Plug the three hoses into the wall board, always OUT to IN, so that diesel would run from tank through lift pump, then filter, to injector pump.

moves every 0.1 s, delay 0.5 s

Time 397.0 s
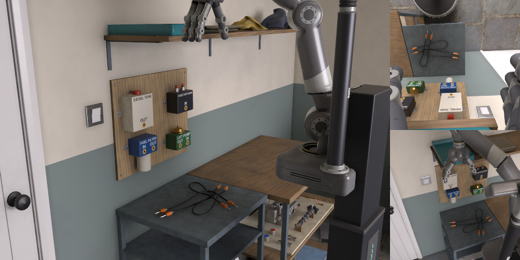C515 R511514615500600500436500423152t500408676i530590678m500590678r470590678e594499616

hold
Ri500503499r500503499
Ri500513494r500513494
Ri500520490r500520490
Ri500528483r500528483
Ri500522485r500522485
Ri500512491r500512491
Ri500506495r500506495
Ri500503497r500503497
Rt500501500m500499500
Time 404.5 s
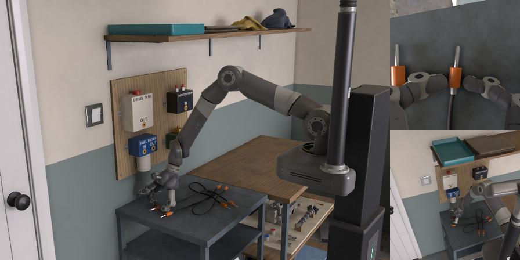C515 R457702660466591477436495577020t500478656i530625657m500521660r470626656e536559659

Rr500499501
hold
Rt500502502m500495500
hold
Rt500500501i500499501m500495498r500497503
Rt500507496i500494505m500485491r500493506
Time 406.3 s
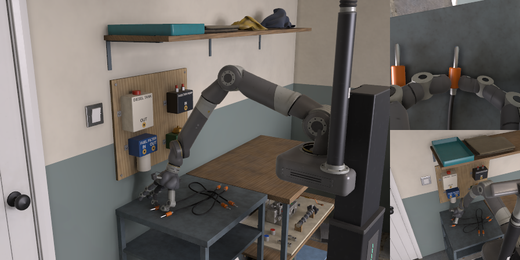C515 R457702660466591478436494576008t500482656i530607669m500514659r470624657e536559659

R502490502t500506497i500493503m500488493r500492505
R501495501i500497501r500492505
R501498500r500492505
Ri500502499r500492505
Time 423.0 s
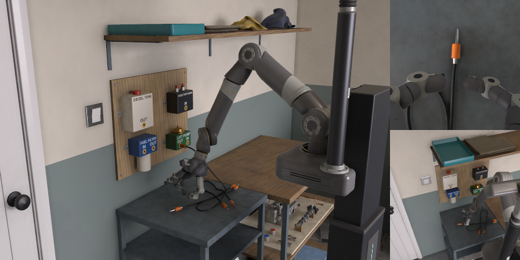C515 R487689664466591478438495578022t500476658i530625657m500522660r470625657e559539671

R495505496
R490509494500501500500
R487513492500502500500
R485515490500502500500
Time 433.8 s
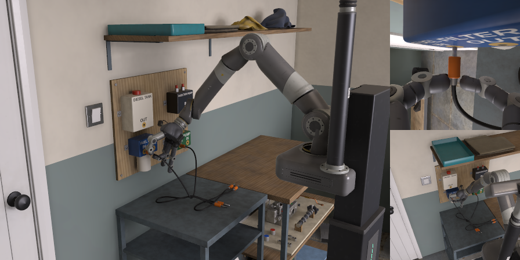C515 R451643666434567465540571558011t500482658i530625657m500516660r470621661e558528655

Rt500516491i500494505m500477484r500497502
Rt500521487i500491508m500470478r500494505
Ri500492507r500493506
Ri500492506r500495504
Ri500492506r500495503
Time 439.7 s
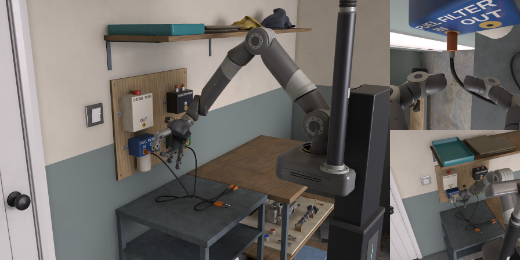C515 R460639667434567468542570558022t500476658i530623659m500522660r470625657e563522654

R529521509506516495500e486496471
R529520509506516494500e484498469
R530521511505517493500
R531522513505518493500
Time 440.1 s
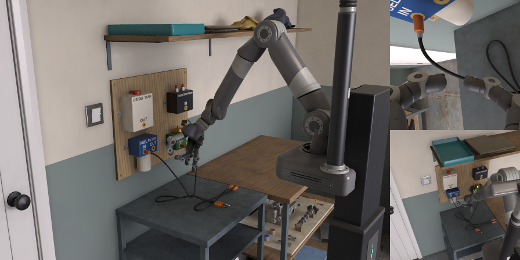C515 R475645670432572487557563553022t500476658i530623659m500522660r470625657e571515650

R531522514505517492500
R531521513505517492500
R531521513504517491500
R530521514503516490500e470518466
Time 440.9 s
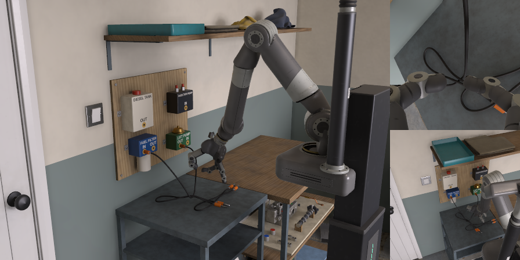C515 R503665681452583528587542524022t500476658i530623659m500522660r470625657e559516629

R528520516500516488500
R528520515499515488500
R527519515498514489500
R525518515497513489500e498509536
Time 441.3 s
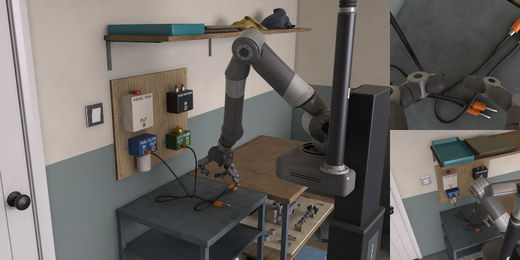C515 R519676688476588540596526500022t500476658i530623659m500522660r470625657e544527615

R523516513497512490500e503506542
R518512511497509492500e506504538
R512508507498506495500e506503528
R507504503499504497500e505502517
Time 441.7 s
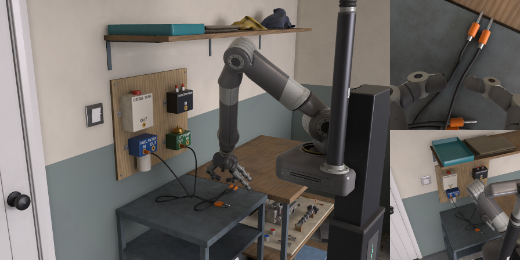C515 R531683695499591542597511480022t500476658i530623659m500522660r470625657e540532619

R503501501e502501507
Re500500502
hold
hold
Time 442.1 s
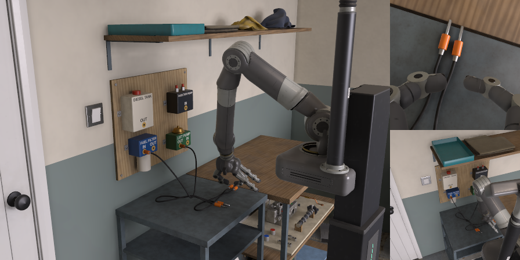C515 R541690700518591537593497464022t500476658i530623659m500522660r470625657e540536635

R502504506
R505507513499501500500
R508511520e503509523
R510514523500502500500e501513523
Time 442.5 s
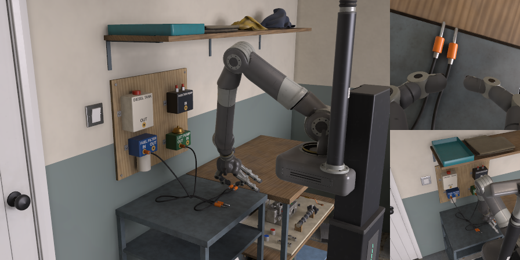C515 R542691700520591536592495462022t500476658i530623659m500522660r470625657e541536639

R508514516i500503497e498514516
R505511507500502501500e496510507
R506506499500506501500
R508502495500509500500
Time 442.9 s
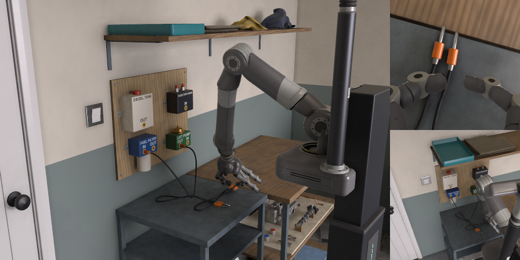C515 R543693704520591535592495461022t500476658i530623659m500522660r470625657e541538642

R509501494500510500500
R508500493500510500500e506497507
R508500492500510500500e507498509
R508502493500510499500e506499509
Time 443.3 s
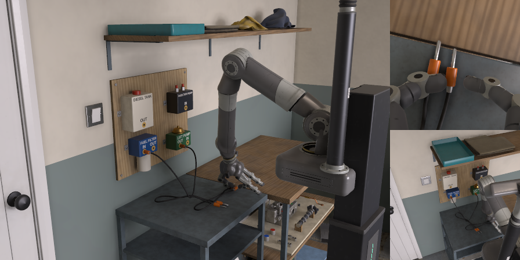C515 R547698710521591534590495457022t500477658i530622659m500522660r470625657e540543650

R507505493500510499500e505502511
R507507492500510500500e503504510
R507506492499510500500
R506503493499509500500e505501509
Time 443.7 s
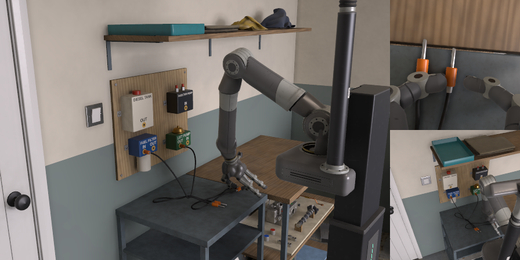C515 R551699706527591530582495442022t500476658i530622659m500522660r470625657e542543653

R501502498500502500500e503500505
R498503503500495500500e500502502
R498505503e497504501
R498507501
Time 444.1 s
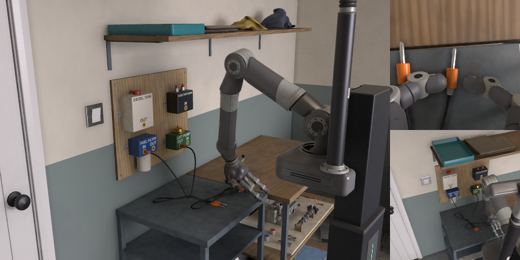C515 R554701703531591527573495432022t500476658i530622659m500522660r470625657e543544656

Rt500497502
R499506500t500496503
Rt500497502i500502498m500499500r500499501
Rt500500502i500499500m500495499r500495504
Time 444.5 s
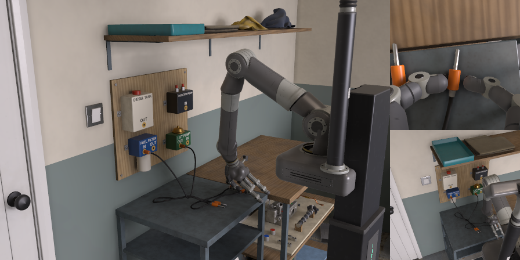C515 R554701703531591526572495431020t500478656i530622659m500522660r470625657e544544658

Rt500503500i500496503m500491497r500493506
Rt500508498i500496503m500483492r500492506
Rt500514494i500496503m500476486
Rt500514495i500497502
Rt500515495i500497502m500477487r500492506
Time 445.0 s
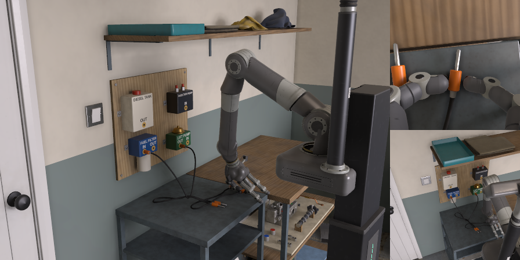C515 R554702703531591526572496431019t500479655i530622660m500521659r470624657e544544658

Rt500515494
Rt500515494i500501500m500476485
Rm500475485
hold
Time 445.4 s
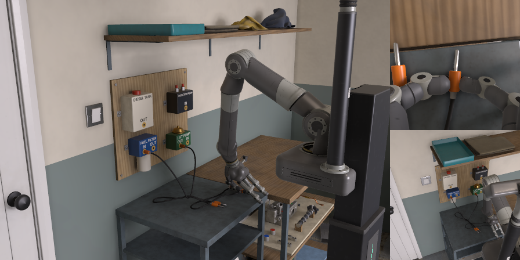C515 R554702703531592526572495431010t500482654i530612668m500515657r470622659e544544658

R500502500t500515493i500499501
R500498500i500496502m500475484
R500492500
R499486501t500515492i500498501r500492506
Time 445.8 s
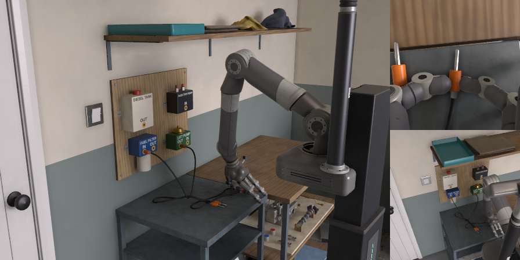C515 R554702703531592526572495431009t500483654i530607671m500515658r470622659e544544658

R499483501i500496502m500475483r500492505
R500484500t500512494i500495503m500479487r500492505
R501488500t500509496i500493504m500484491r500492505
R501492500t500506498i500495503m500489494r500492505
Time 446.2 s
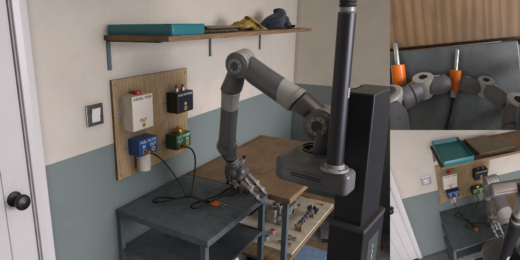C515 R554700703531591526572495431008t500483656i530604672m500515659r470618662e545543658

Ri500498501r500492505
Rt500506497i500501499r500492504
Rt500508496m500488494r500493504
Ri500501499r500494503
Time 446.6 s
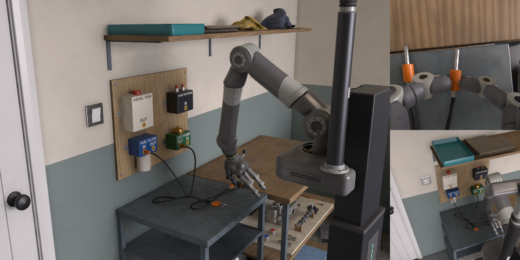C515 R554694703531591526572495431008t500483656i530601674m500515659r470609668e549538657

R499499500500499500500i500499500r500495503
R496496499500497500500
R493491497501495501500i500498501r500499501
R487484495501491502500i500497501
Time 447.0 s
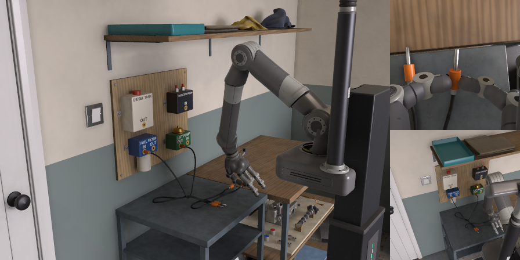C515 R554693703531591526572495431008t500483657i530598676m500514659r470600673e550536657

R482478494501487502500
R478474493502485503500
R477472493502484503500t500510495m500485492
R476472492502483504500t500512494m500482490
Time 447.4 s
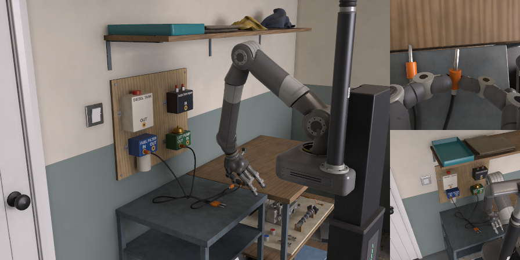C515 R552691703529591528575496434008t500483657i530597675m500515659r470594677e550534655

R475472492501482504500t500513493m500479488
R475472492501483504500t500515491m500476485
R475472493501483504500t500516490m500474483
R475473492500482504500t500517489m500473482
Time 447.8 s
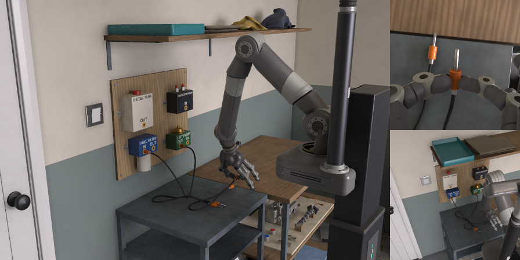C515 R544681700520592534587500450008t500483657i530594676m500515659r470595677e553527649

R474474492500483504500
R474475492500483504500
R473477491499482504500
R471481489498482504500
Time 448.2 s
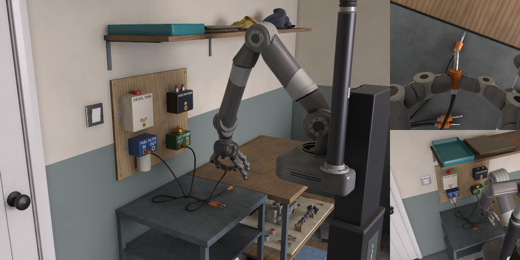C515 R533669697504592540597506475007t500484657i530594676m500515660r470595677e561518641

R468486488498482505500
R466490487498481505500
R465491486498481504500
R466492486497481504500
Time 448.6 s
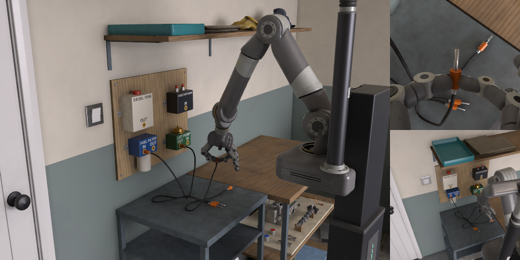C515 R521657693488592539599512502007t500484657i530594676m500515660r470595677e571510638

R466492487497481504500
R466491487497481504500
R465492486497481504500
R465492487496481504500
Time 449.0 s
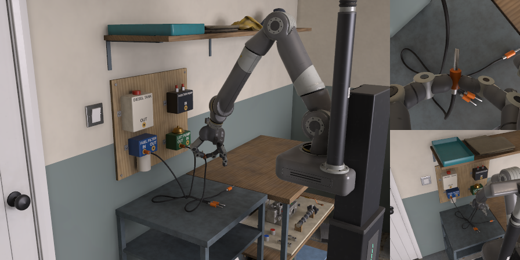C515 R506651687473591531594518530007t500484657i530594676m500515660r470595677e578508640

R465492487496482504500
R466493488496482504500
R466494489496483504500e502531540
R466497499497487503500
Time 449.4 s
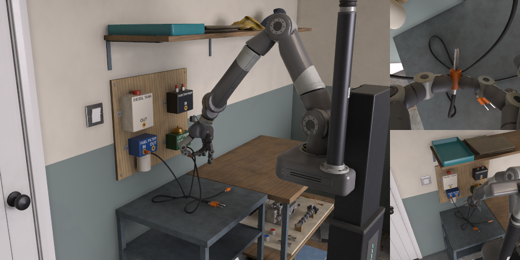C515 R490647680461590518580524555007t500484657i530594676m500515660r470595677e582511651

R469501506498492501500
R478503508
R487503506t500516489m500475484r500499500
R495501503500500501500t500514490i500499500m500478486
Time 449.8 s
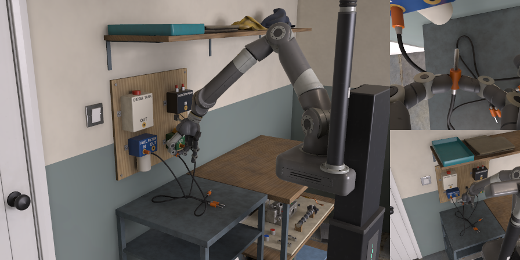C515 R474644674454589501561531573007t500484657i530594676m500515660r470595677e585520669

Rt500511492i500496502m500483490r500496501
Rt500508495m500488494
Ri500499501r500499500
Ri500501499r500502500
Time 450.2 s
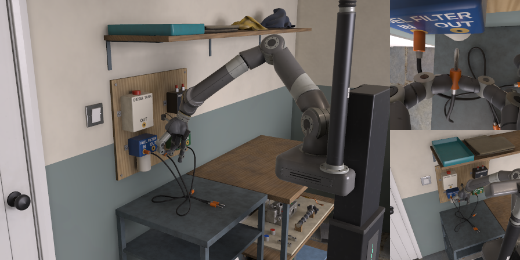C515 R463644676453588494553533578007t500484657i530594676m500515660r470595677e581532680

hold
Ri500502499r500502499
hold
hold
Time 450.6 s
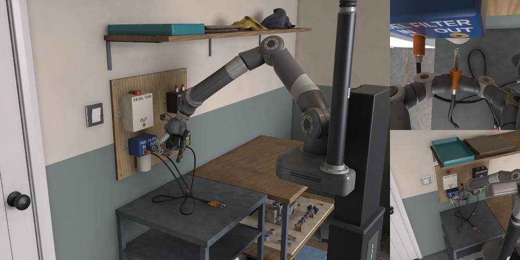C515 R462644676453588494552534578007t500484657i530591678m500515660r470591678e580534681

hold
hold
hold
hold
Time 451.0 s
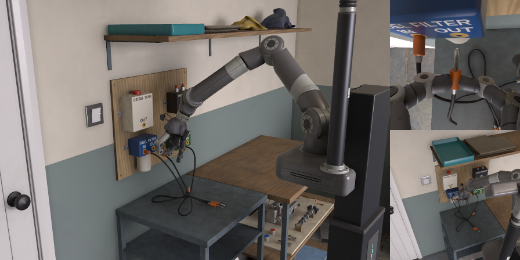C515 R462644676453588494552534578007t500484657i530593677m500515660r470593677e580533681

hold
hold
hold
hold
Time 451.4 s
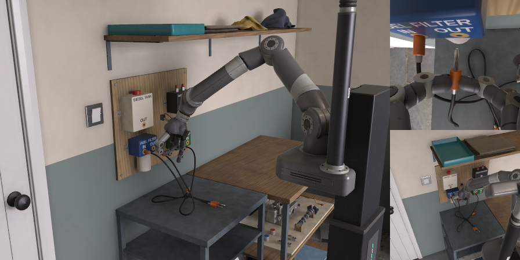C515 R462644676453588494552534578007t500484657i530594677m500515660r470594676e580533681

R499498502498498497500e501511510
R499496503495497493500e502522519
R500495505494497492500t500509493i500501500m500487493r500501500e501526521
R500495505494496492500e498528519
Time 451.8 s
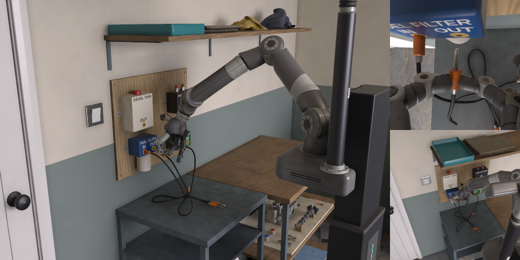C515 R462644676453588494552534578007t500484657i530594677m500515660r470594676e580533681

R498494504493495490500t500509494m500488494e490532516
R496494505492495489500t500510493m500485492e484534512
R495497505494497492500t500512492m500483490e486527508
R496500503t500514491m500480489e493516505
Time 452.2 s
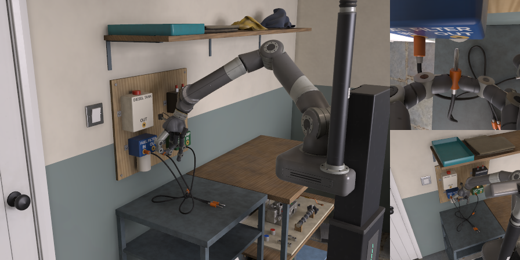C515 R462643677459590489552534578007t500484657i530594677m500515660r470594676e580538685

R497500502t500513491i500499500m500481489r500499500e497509503
R496499502t500510493i500497501m500486493r500496501e498509503
R495500503t500508494m500488494r500498501e499509503
R496500503i500499500e498507502
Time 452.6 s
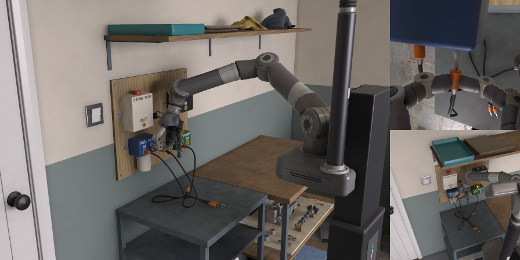C515 R461641679473593477552534578007t500484657i530595677m500515660r470595676e577551692

Ri500501499r500501500e499504501
hold
R500500500
hold
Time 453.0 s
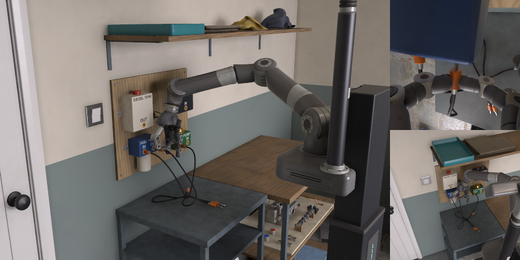C515 R459641680475594476552534578007t500484657i530593677m500515660r470592677e574557694

Rt500509494i500501500r500501499
R498500502
R495500504e497508502
R494500504e496512503
